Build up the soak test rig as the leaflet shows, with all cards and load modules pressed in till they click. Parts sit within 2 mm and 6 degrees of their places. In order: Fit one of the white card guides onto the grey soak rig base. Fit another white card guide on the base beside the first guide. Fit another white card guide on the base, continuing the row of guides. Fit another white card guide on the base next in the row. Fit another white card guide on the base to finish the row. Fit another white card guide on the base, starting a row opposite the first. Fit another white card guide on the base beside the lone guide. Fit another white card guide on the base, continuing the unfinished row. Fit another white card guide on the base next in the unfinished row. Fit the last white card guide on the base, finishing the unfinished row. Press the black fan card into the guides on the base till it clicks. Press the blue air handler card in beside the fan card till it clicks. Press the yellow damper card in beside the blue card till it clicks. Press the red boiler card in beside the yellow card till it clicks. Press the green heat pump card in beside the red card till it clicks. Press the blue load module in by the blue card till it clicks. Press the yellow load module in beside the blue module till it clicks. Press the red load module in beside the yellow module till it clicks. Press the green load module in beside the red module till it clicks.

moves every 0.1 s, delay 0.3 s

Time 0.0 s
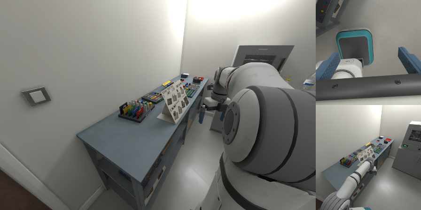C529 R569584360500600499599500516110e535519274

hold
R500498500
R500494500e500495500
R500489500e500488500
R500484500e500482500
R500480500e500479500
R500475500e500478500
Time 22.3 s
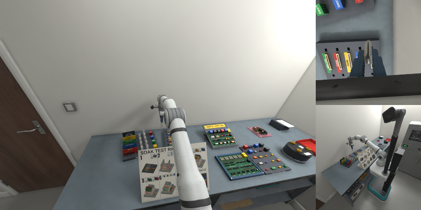C529 R514657449500600500492500600013e523577359

R503512501500500499500
hold
R500499500
hold
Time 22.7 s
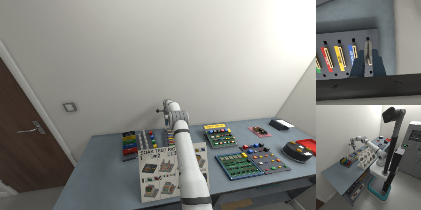C529 R521666451500600500493500600013e527582362

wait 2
R499507498499500501500
R499513498
R500515498
R500511499
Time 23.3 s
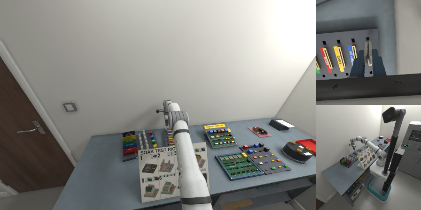C529 R521667451500600500494500600013e527583362

R500510499
R500512499
R500511499
R500508499
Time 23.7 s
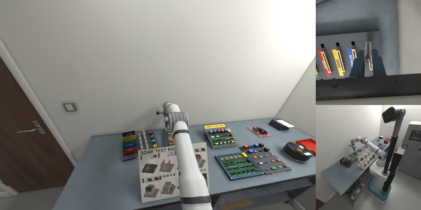C529 R521672451499600500494500600013e527584362

hold
hold
R500501499
hold
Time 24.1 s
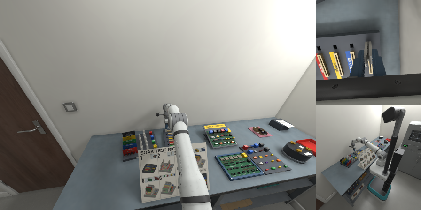C529 R521676451499600500494500600013e527586363

R500501499499500500513
hold
hold
hold
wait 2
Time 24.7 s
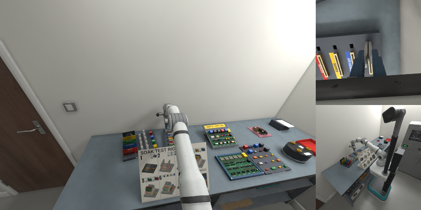C529 R521676451500600499494501600017e527587364

R500497500
R500487500
R498476499
R489474495500499500500
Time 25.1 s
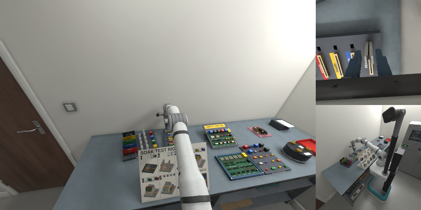C529 R521676451500600499494501600026e527587364

R477479490500497500500
R463486485500495500500
R453489483501494500500
R447493483501493500500
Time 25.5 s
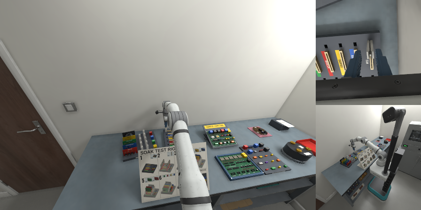C529 R517668450499600499493501600026e526583362

R445497484500493500500
R445501487500493500500
R445502491500493500500
R446504493500493500500
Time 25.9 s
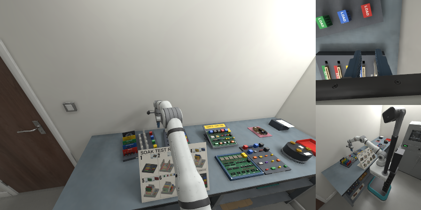C529 R498664443500600500483500599026e517574357

R450508495500494500500
R463510498500496500500
R477511499500498501500
R490506500500499501500
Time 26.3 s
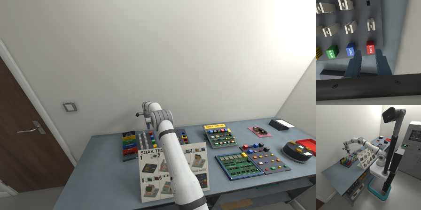C529 R473666439500600500473500596026e502578355

R497502500
R499499500
hold
R500501500
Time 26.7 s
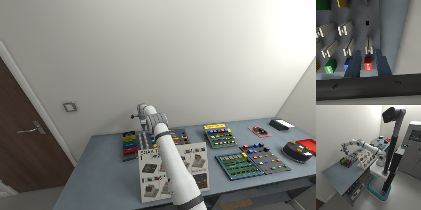C529 R466669438500600500471500596026e499582356

R500508500
R500515500
R500519500
R500518500
R500512500
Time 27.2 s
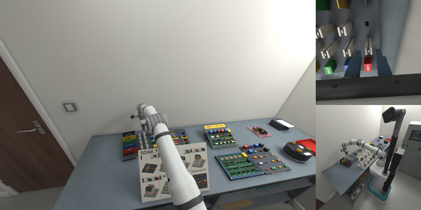C529 R466670439500600500471500596026e499583356

R500506499
R500502499
hold
R500500500501500500474
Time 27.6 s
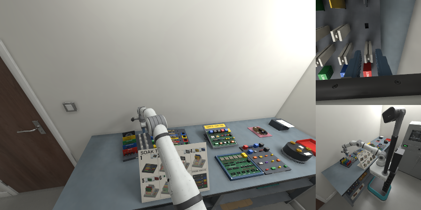C529 R466677438500600500471500596026e498587357

hold
hold
hold
hold
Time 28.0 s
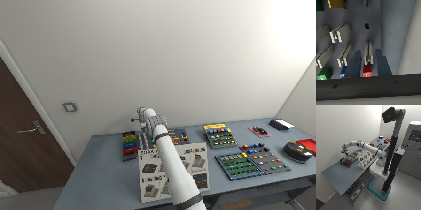C529 R466678438500600500471500596026e498586357

hold
R500498500
R500491500
R501481500
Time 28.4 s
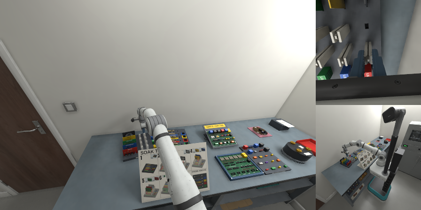C529 R466678438500600501471499596013e498586357

R505472500
R511467500
R524468500500502500500
R538471501499505500500
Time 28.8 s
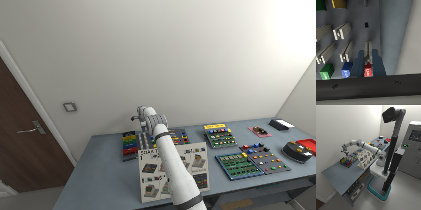C529 R466673438500600500471500596013e498584356

R548479501499506500500
R551486502500506499500
R552493502500507499500
R553498502500507500500
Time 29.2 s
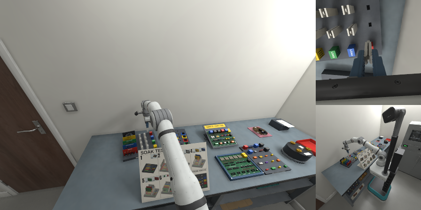C529 R478660439500600500475500597013e504575354

R554504502500507500500
R552509501500507500500
R547515501500506500500
R541519502500505500500
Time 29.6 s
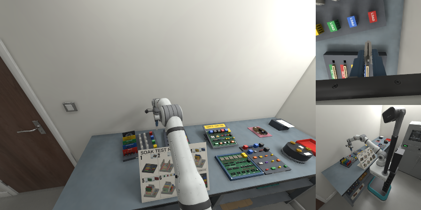C529 R500658440500600500484500599013e515568353

R528521501500503499500
R515518500
R505510499
R501503500
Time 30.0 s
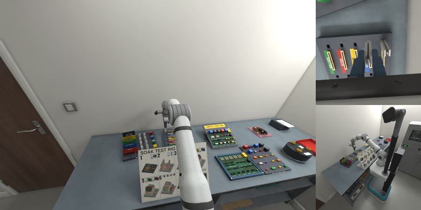C529 R519665440499600500493500600013e525568355

R500500500
hold
hold
R499503500
R499506500499500501500
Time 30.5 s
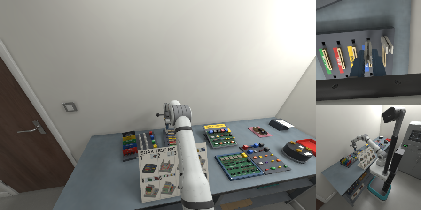C529 R521669440500600500493500600013e527570356

R499508500
R500509500
R500510500
R500511499
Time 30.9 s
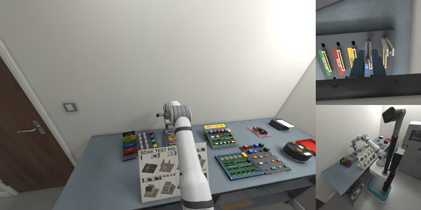C529 R521671440500600499493501600013e527572357

R500510500
R500508500
hold
R500502499
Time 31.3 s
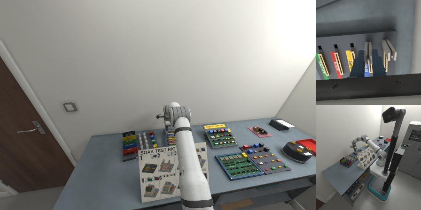C529 R521675441500600499493500600013e527574358

hold
hold
R500500500
hold
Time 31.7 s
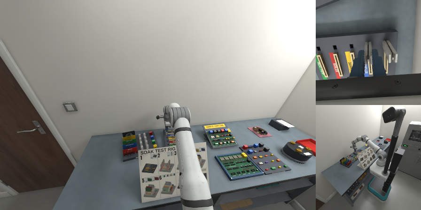C529 R521676441500600500493500600013e527574359

hold
hold
R500500500500500500513
hold
hold
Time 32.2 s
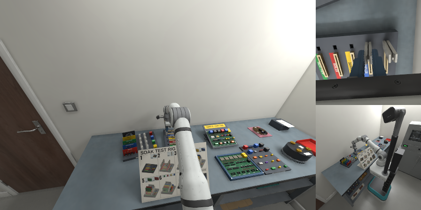C529 R521676441500600499493501600013e527575358

hold
R500495500
R500485499
R496477498
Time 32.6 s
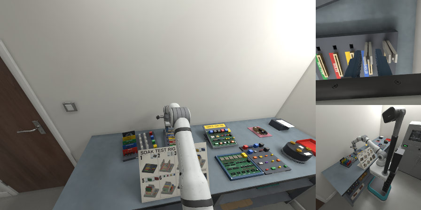C529 R521676441500600499493501600026e527575358

R487477496
R475482493500498500500
R461487490500496500500
R452491487500495500500
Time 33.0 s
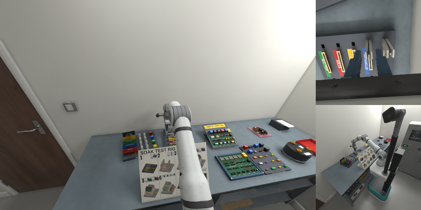C529 R519668440500600499493501600026e525570356

R448493487500494500500
R448496487500494500500
R448499486500494500500
R447500486500494500500
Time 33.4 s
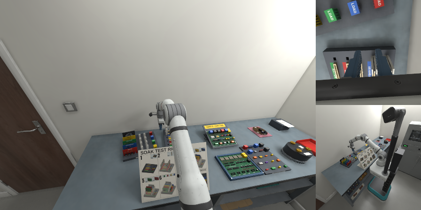C529 R503664436500600500487500599026e519567353

R447501486500494500500
R449504487500494500500
R451507487501494501500
R457509489500495501500
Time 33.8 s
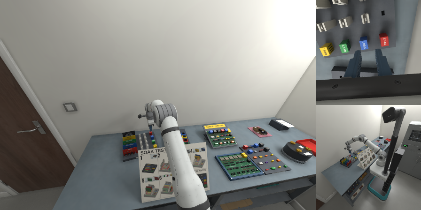C529 R481664430500600500479500598026e508566350

R470509492
R483508495500499500500
R493505498
hold
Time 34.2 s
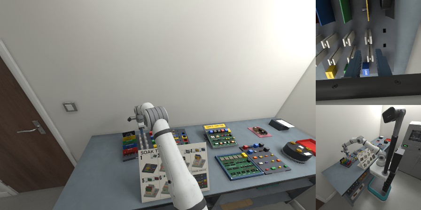C529 R462667425500600500471500596026e498569348

hold
hold
hold
R501508500
R501516500
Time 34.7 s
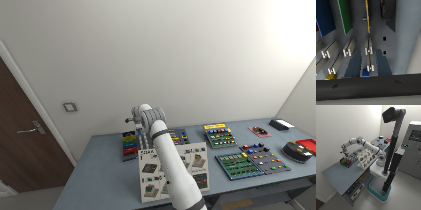C529 R459669424500600500471500596026e495570348

R500520500
R500518500
R500513499
R500506500
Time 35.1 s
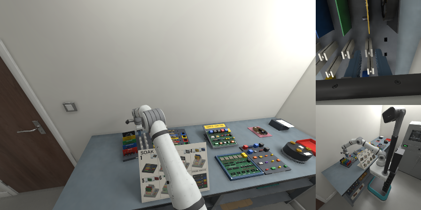C529 R459674424500600500471500596026e495573349

R500502500
hold
R500500500500500500474
hold
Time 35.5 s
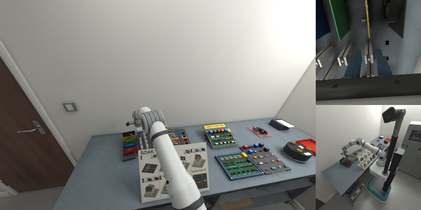C529 R459678424500600500471500596026e494575350

hold
hold
hold
hold
R500498499
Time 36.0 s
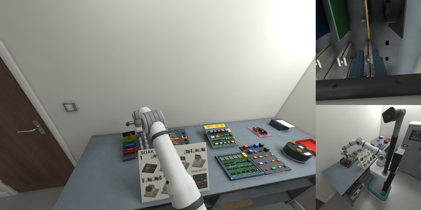C529 R459678425500600500471500596014e494575350

R500490499
R501480500
R502468500
R504460500
R510454500
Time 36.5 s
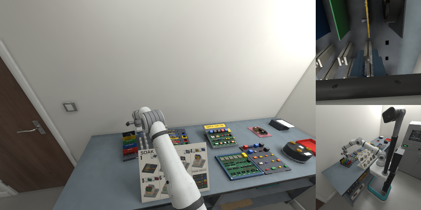C529 R459676424500600500471500596013e494574350

R518452501499501500500
R529456502499502500500
R538465503500504500500
R546478504500505500500
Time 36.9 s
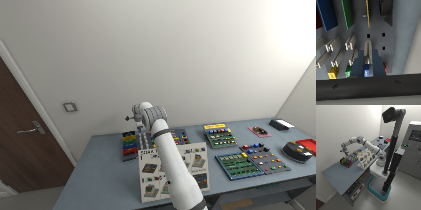C529 R461661425500600500471500596013e497566346

R551490505500506500500
R554499505500506499500
R554503505500506499500
R553507504500506500500
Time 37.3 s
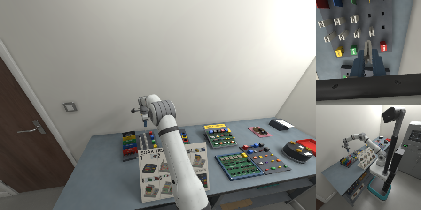C529 R476646426500600500476500597013e506557343

R552513505500506500500
R550521504500506500500
R546527504500505499500
R538534503500504499500
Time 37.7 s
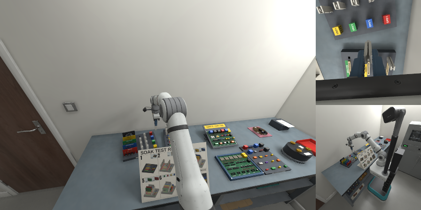C529 R498647428500600500484500599013e517554344

R529537503501503500500
R517533502
R507523500
R502512500
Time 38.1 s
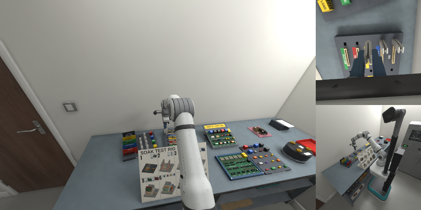C529 R519660430500600500492500600013e526559349

hold
R500500500
hold
hold
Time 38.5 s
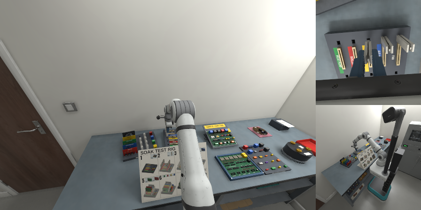C529 R522669430500600500493500600013e527561351

hold
R499503500499500500500
R499506499
R499508500499500499500
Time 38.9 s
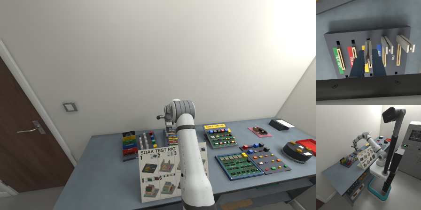C529 R522669430500600501493499600013e527561351

R500508500
R500509500500500500500
R500512499
R500511499
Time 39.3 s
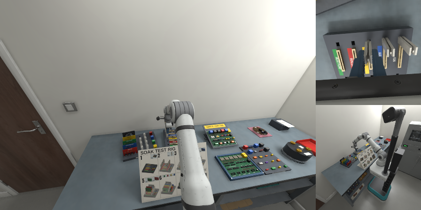C529 R522671430500600499493501600013e527563352

R499508499
R499504499
hold
hold
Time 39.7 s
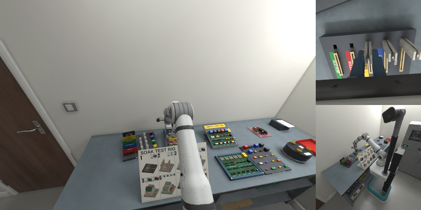C529 R522676430500600500493500600013e527565353

R500500500500500500500
hold
hold
hold
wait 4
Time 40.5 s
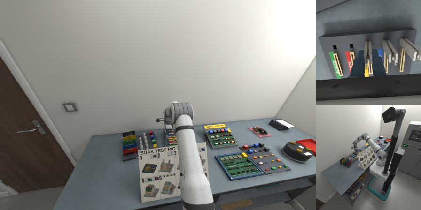C529 R522676430501600500493500600013e527565353

R500500500500500500513
hold
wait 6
R500497500
R500487499
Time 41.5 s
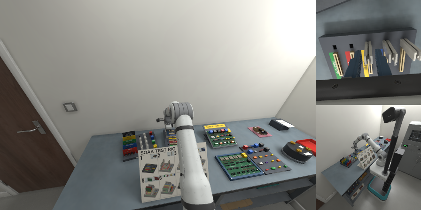C529 R522676430501600500493500600026e527565353

R497478499
R489476498499499501500
R478480498499498500500
R463486499500496500500
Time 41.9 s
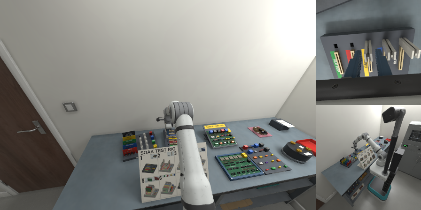C529 R521671430501600500493500600026e527563351

R452490498500494500500
R447494497500493500500
R447497497500492500500
R446500497500492500500
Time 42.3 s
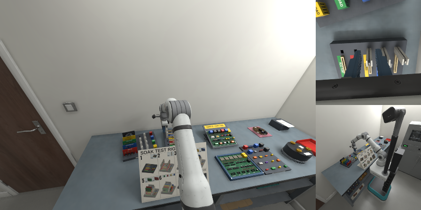C529 R510665430500600500489501599026e523561350

R447503497500493500500
R449506498501493501500
R454508498501494501500
R467510498500496500500
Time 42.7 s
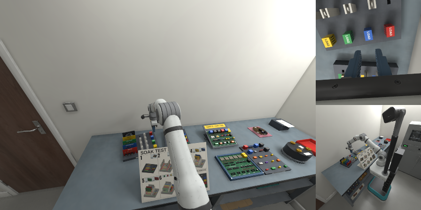C529 R488664428501600499478501598026e511563349

R480510499500498500500
R492506500
hold
hold
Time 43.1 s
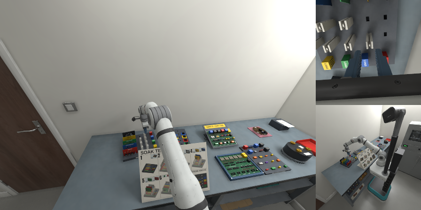C529 R471668428501600500471500596026e502568349

hold
R500501500
R499508500
R499516499
R500520500
